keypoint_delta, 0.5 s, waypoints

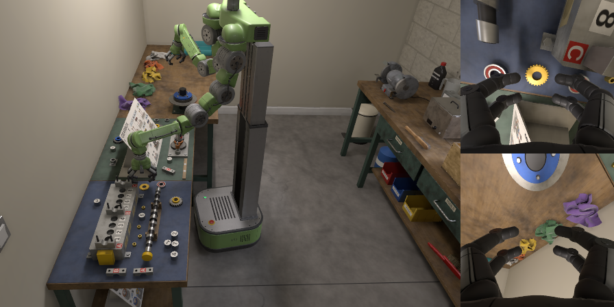R -341 895 2293, -24 93 28, -75 0 -66, 52, tips 19 -34 134, 18 34 133, -18 34 134, -18 -34 134. L -391 1170 1362, 0 100 0, -97 0 -23, 49, tips 18 33 132, 18 -32 132, -18 -33 131, -18 33 131. Base. Camera 2023, 3 58 81, 100 -5 0

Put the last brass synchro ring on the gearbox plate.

R500500500503500503497500497t500500500i500500500m500500500r500501500 L500552502496500499505500501t500500499i500500500m500500500r500500500 B500500500
